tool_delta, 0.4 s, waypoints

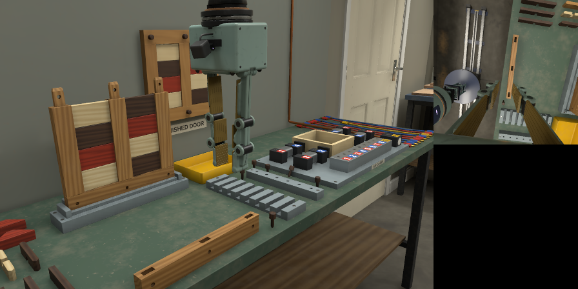R 19 213 660, 0 100 1, -69 -1 72, 40. Base. Camera 412, -1 28 96, 100 3 0

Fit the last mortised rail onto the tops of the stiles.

R544458573501502497500 B500500500
